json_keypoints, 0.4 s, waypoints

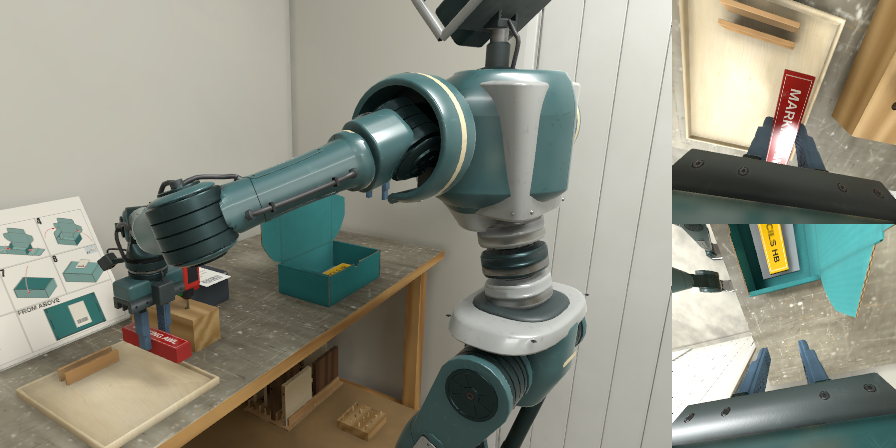R 500 -283 213, 0 0 -100, 99 16 0, 40. L 411 447 79, 1 0 -100, 20 -98 0, 30. Base. Camera -367 804 507, 66 -70 -27, -73 -69 0
{"right": {"points": [500.7, -283.6, 332.8, 470.7, -287.8, 212.9, 529.9, -278.5, 212.7]}, "left": {"points": [409.8, 447.0, 199.3, 416.1, 422.3, 79.3, 405.9, 471.7, 79.2]}, "base": [0.0, 0.0, 0.000]}

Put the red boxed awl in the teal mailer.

{"right": {"points": [500.8, -283.5, 332.8, 470.8, -287.7, 212.9, 529.9, -278.3, 212.7]}, "left": {"points": [358.4, 307.8, 272.6, 357.0, 298.2, 152.6, 361.4, 317.7, 152.6]}, "base": [0.1, 0.0, 0.000]}
